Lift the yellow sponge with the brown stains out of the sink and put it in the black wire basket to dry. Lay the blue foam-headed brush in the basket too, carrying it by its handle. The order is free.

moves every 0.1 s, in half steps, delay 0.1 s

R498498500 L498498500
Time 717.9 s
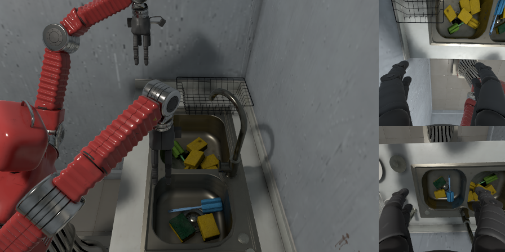C544 R488668385500600500496500600126t518426647i518574647m482574647r482426647e437632326 L461646504500600500504500400126t518574647i518426647m482426647r482574647e391626487

hold
Re500496498 Le495496503
R498498500e501490496 L498498500e492490507
R498498500e499484494 L498498500e488484508
Re500480492 Le486480509
Re500476492 Le485476511
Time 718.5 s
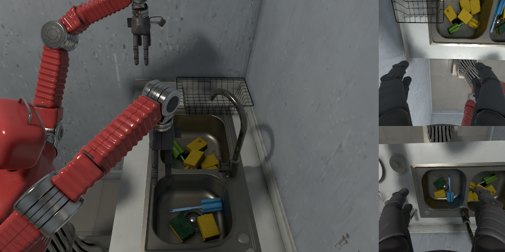C544 R488668385500600500496500600126t518426647i518574647m482574647r482426647e437630325 L461646504500600500504500400126t518574647i518426647m482426647r482574647e390625488

R500500500e500472492 L500500502e483472513
Re500468492 Le483468515
Re500468492 Le483466515
Re500466492 Le483466515
Re502466492 Le483466515
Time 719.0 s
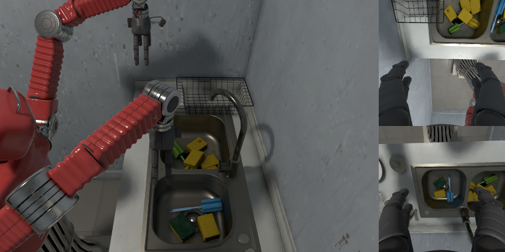C544 R488668385500600500496500600126t518426647i518574647m482574647r482426647e436623323 L461646504500600500504500400126t518574647i518426647m482426647r482574647e386617491

R498498500e502466492 Le485466515
Re502466492 Le485464515
Re501464494 L496498499e485464513
Re501468496 L496496499e487466512
R498496500e501470496 Le489470512
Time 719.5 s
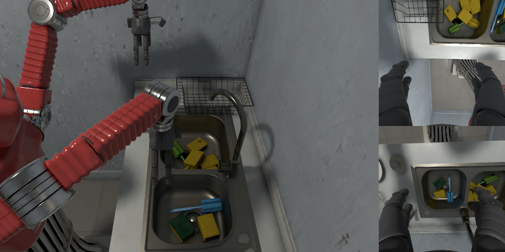C544 R488668385500600500496500600126t518426647i518574647m482574647r482426647e437614322 L461646504500600500504500400126t518574647i518426647m482426647r482574647e382608494

R498496500e501474496 Le492474511
Re500478498 Le494478509
Re500484498 Le495482505
R498494500 L498494500
Re500492498 Le497492504
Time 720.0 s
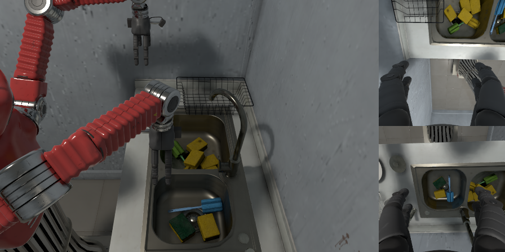C544 R488668385500600500496500600126t518426647i518574647m482574647r482426647e437608321 L461646504500600500504500400126t518574647i518426647m482426647r482574647e381602496

hold
hold
hold
hold
R496496479e503502476 L491504494495502497500t500498500i500502500m500502500r500498500e487516522
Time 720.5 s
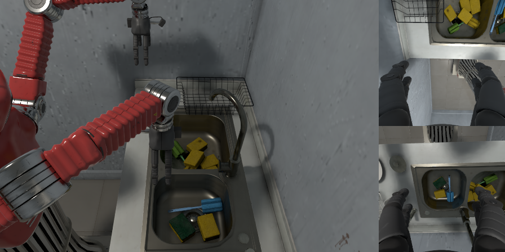C544 R488668385500600500496500600126t518426647i518574647m482574647r482426647e437607321 L461646504500600500504500400126t518574647i518426647m482426647r482574647e380601497

R495496456e506506450 L482516488489504494500t500495500i500505500m500505500r500495500e472534543
R494496431 L470534477482506488500t500492500i500508500m500508500r500492500e453550558
R493496419 L464546468477506485500t500490500i500510500m500510500r500490500
R491496414 L458556458471508484500t500490500i500510500m500510500r500490500
R495496419 L457564452469508483500t500492500i500510500m500510500r500490500
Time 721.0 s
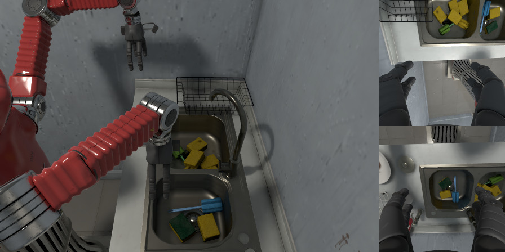C544 R487668371500600500496500600126t518426647i518574647m482574647r482426647e437607308 L456654498509599486499486401110t518563647i518437647m482437647r482563647e372609507

R495496438e484498450 L463564451471508484500t500495500i500510500m500510500r500490500
R496496452e485496464 L467562452471508484500t500495500i500511500m500511500r500489500
R496496471e490496480 L471556453473508484500t500494500i500511500m500511500r500489500
L476552450474506486500t500493500i500511500m500511500r500489500e465586529
L480550449476506489500t500492500i500511500m500511500r500489500e465552513
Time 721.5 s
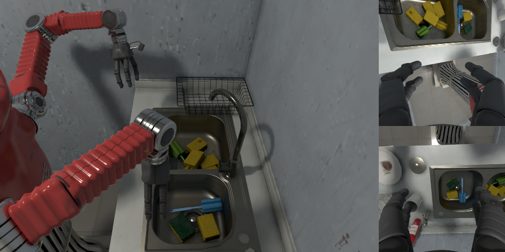C544 R486668358500600500496500600126t518426647i518574647m482574647r482426647e433607295 L448670485521590461488462408084t518553647i518453647m482453647r482547647e358636522

R500498498 L488554438476506489500t500492500i500511500m500511500r500489500
L495560425473508490500t500492500i500512500m500512500r500488500
L509556416477508495500t500492500i500512500m500512500r500488500
L522550413480506500500t500491500i500512500m500512500r500488500
L535546411483504503500t500490500i500505500m500505500r500495500
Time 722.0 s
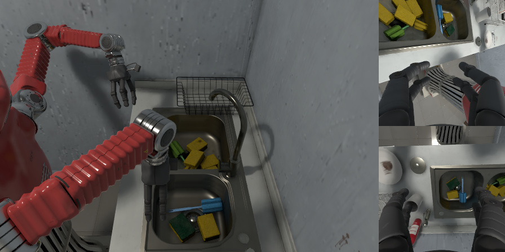C544 R487668357500600500496500600126t518426647i518574647m482574647r482426647e433607295 L447684466524578442480445419054t518540647i518470647m482470647r482530647e354646524

L537544410485504505500t500490500i500505500m500505500r500495500
L538536416489502504500t500490500i500504500m500504500r500497500
L538532424493502505500t500494500i500503500m500503500r500497500
L542528425495500505500t500494500
L546530420498500508500t500496498i500506498m500506498r500494498
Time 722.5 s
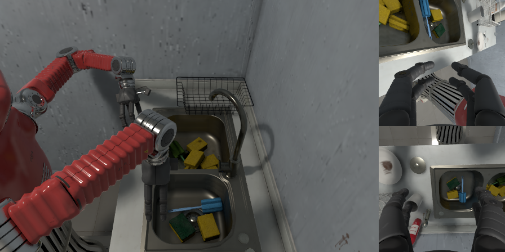C544 R487668357500600500496500600126t518426647i518574647m482574647r482426647e433607295 L457695445519572433480436425033t518526647i518477647m482477647r482523647e377673527

L549530414500498508500t500497500i500501500m500501500r500499500
L553532411504498509500t500499500i500499500m500499500r500501500
L557536414507496508500
L558540420511496508500
L557546424515494507500
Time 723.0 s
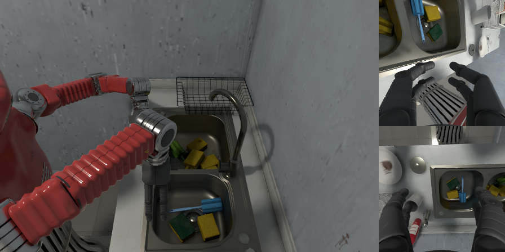C544 R487668357500600500496500600126t518426647i518574647m482574647r482426647e433607295 L471704423514575436487437423028t518522647i518478647m482478647r482522646e406694513

L558550428519492508500
L559558433523490507500
L559562441527488506500
L556570448530488502500
L554576456530488502500
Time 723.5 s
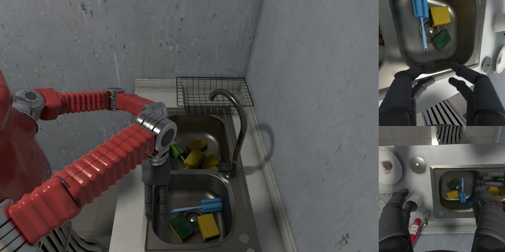C544 R487668357500600500496500600126t518426647i518574647m482574647r482426647e433607295 L486719406512587453497453412029t518522647i518478647m482478647r482523647e428699494

L553584464531488500500
L548586477531488500500
L541586488529488498500
L535572501527490498500
L525556509523492497500
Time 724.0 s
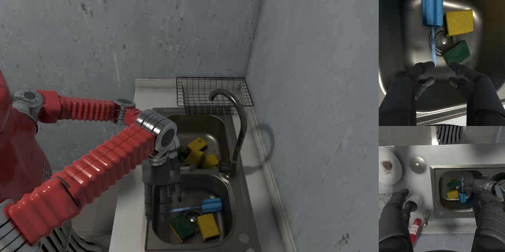C544 R487668357500600500496500600126t518426647i518574647m482574647r482426647e433607295 L499742400515596478507477403029t518522647i518478647m482478647r482523647e439701476

L518540512517494497500
L511526508511496498500e506498489
L503512505506498499500
L500502502
hold
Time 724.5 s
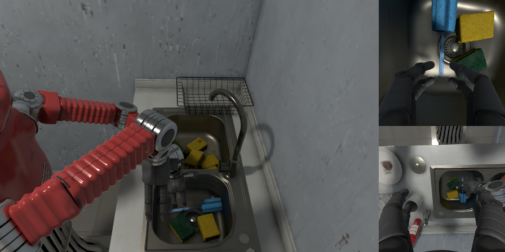C544 R487668357500600500496500600126t518426647i518574647m482574647r482426647e433607295 L503750403516598490510489401029t518522647i518478647m482478647r482523647e441702471

hold
hold
hold
L498496500
R496494501 L498494500
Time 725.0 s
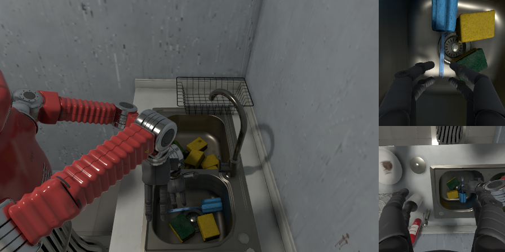C544 R487668357500600500496500600126t518426647i518574647m482574647r482426647e433607295 L503750403516598490510489401029t518522647i518478647m482478647r482523647e441702471

hold
L498494500
hold
L498496500
Lt500499500i500501500m500501500r500499500
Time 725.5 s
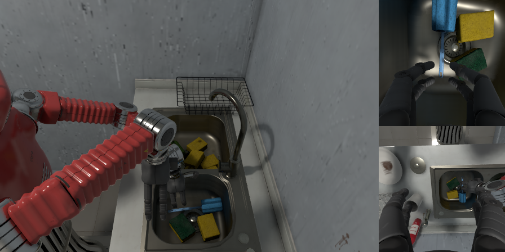C544 R487667358500600500496500600126t518426647i518574647m482574647r482426647e433607295 L503750402516598490510489401029t518522647i518478647m482478647r482523647e441702471

L508500500495500495500t500497499i500505499m500505499r500495499
L520506500490500490500t500499500i500501500m500501500r500499500
L535514501482502486500
L543518501479502483500
L542526503479502481500
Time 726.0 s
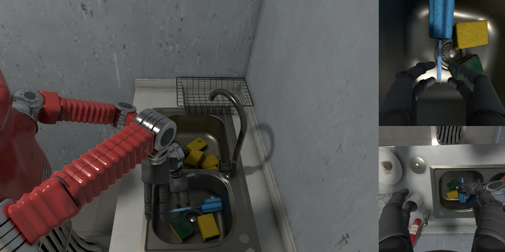C544 R486667358500600500496500600126t518426647i518574647m482574647r482426647e433607295 L508752402523596482508480402026t518521646i518479646m482479646r482521646e440704473

L536532502483502484500
L526536501488502489500
L516536501t500499500i500501500m500501500r500499500
L508534502t500495500i500505500m500505500r500496500
L502528502r500495500
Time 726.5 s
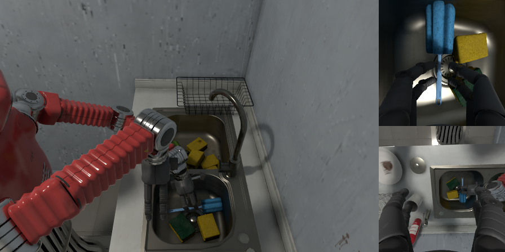C544 R487667358500600500496500600126t518426647i518574647m482574647r482426647e433607295 L516761402531591472505469405025t518520646i518479646m482479646r482521646e436709474

L500516502t500495500i500505500m500505500r500495500
Lt500495500i500505500m500505500r500495500
Lt500495500i500505500m500505500r500495500
Lt500495500i500505500m500505500r500495500
Lt500495500i500505500m500501500r500500499
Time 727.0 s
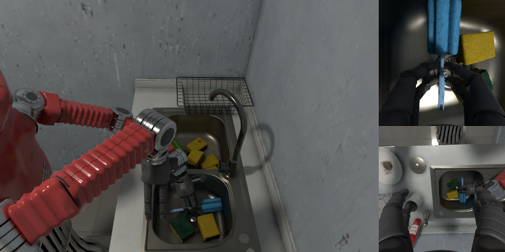C544 R486667357500600500496500600126t518426647i518574647m482574647r482426647e433607295 L516764403531591472505469405009t518512646i518487647m482486647r482514647e435711473

L498496500t500495500i500505500m500500499r500500499
L498494500t500501500i500505500
L492480500t500496498i500507497m500510497r500492498e502490511
L484460501t500489494i500515492m500518493r500483494e503484517
L478432497502500498500t500483491i500520488m500524489r500476489e504476519
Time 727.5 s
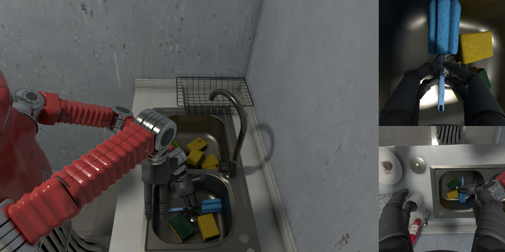C544 R487667357500600500496500600126t518426647i518574647m482574647r482426647e433607295 L515762403531591472505469405000t518508646i518494646m482488646r482514646e435710474

L475412493507502497500t500487493i500518490e509468516
L478394489509504496500m500523489e518458510
L480388488509506496500e522454505
L482382490509506494500e524450501
L483382494511506494500e525446497
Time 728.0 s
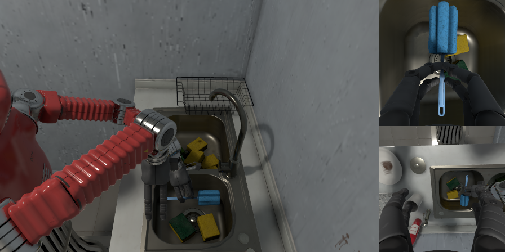C544 R487667358500600500496500600126t518426647i518574647m482574647r482426647e433607295 L510738401534591476501474403000t518506645i518495644m482489646r482513646e438702477

L483386503511506494500e523444499
L485384511511506494500t500493497i500510495m500515493r500485493e520440502
L486390530511506496500t500501500i500499500m500505498r500495498e512442513
L486398548513506497500t500501500i500498500e503444523
R498496500 L485412572513506495500t500501500e489450541
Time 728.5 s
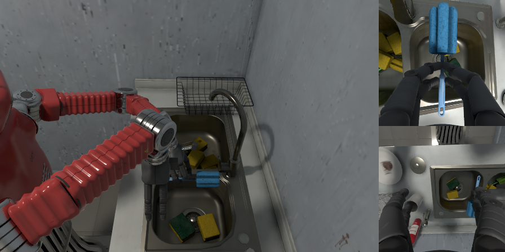C544 R487667357500600500496500600126t518426647i518574647m482574647r482426647e433607295 L506710404537591483495484401000t518507645i518494645m482488646r482514647e443687478

L485428589513506495500t500498499i500503499m500508497r500492497
L487450600513506495500t500492496i500511495m500516493r500483493
L490462604513506495500t500487493i500518490m500523488r500476488
L493472611515508497500t500490495i500514493m500520491r500479491
L495480613515508497500t500498499i500504498m500510496r500490496
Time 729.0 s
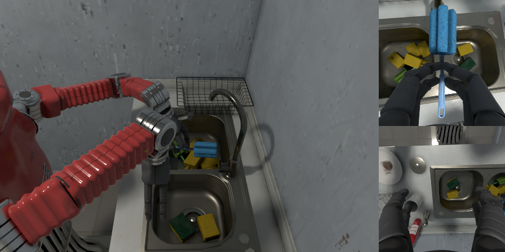C544 R487667357500600500496500600126t518426647i518574647m482574647r482426647e433607295 L504696428541591492489496401000t518506644i518495644m482489646r482513646e437678491

L498486616517506497500t500502501i500498501m500505499r500495499e449482559
L501492613515506497500i500498501
L505492611515506497500
L509496614517506497500t500495498i500506497m500513495r500487495
L513498613516506499500t500489494i500515492m500521490r500479490
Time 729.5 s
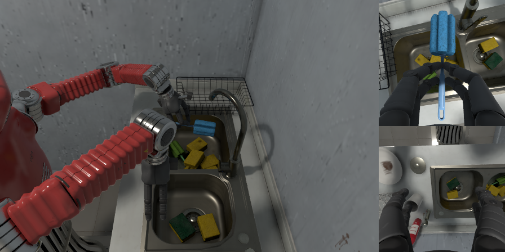C544 R487667357500600500496500600126t518426647i518574647m482574647r482426647e433607295 L504693458543590502483510402000t518508645i518493645m482488647r482514647e424675505

L518498610515506499500t500488494i500517491m500523488r500476488
L524498609515506499500t500494497i500509496m500515493r500484493
L528498610516506499500t500502501i500498501m500505498r500495498e476490517
L532500609516506499500t500502501i500497501e483486513
L537500606516506499500t500502500m500505498
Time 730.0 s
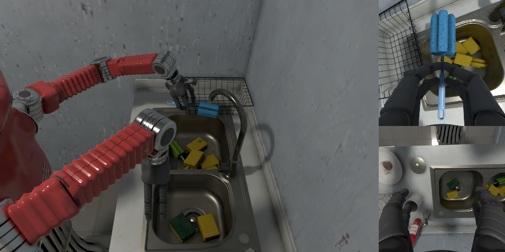C544 R487667357500600500496500600126t518426647i518574647m482574647r482426647e433607295 L510694487544589511477523405000t518507645i518494644m482488646r482514647e416673512

L541502607516506499500t500499499i500502499m500508497r500491497
L544504603515506499500t500492497i500511495m500516493r500483493
L544508601514504501500t500487494i500518490m500523488r500476488
L546510602514504501500t500490495i500514493m500520490r500479490
L546516604514504501500t500498499i500503499m500510496r500490496
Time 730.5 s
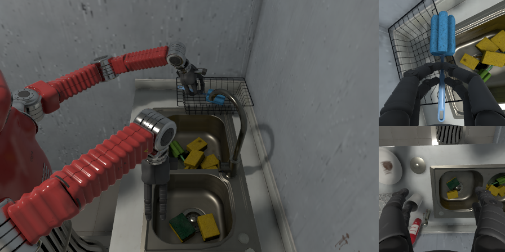C544 R486667357500600500496500600126t518426647i518574647m482574647r482426647e433607295 L521696514543588520472534410000t518506644i518495644m482489646r482513646e418671511

L543522599515504499500t500503501i500498502m500505499r500495499
L539534596515504499500i500498501r500495498
L535544587512504501500
L524554562508504500500t500495498i500507497m500513495r500487495
L515556538506502499500t500489495i500515492m500521490r500479490
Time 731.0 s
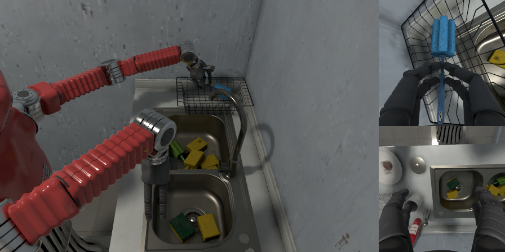C544 R487667357500600500496500600126t518426647i518574647m482574647r482426647e433607295 L531705538543586528468543415000t518508645i518493645m482488647r482514647e427671504

L505540517t500487494i500517491m500524488r500476489
Lt500494497i500508496m500515493r500484493
Lt500502501i500498501m500505498r500495498
Li500497501
Lt500502500
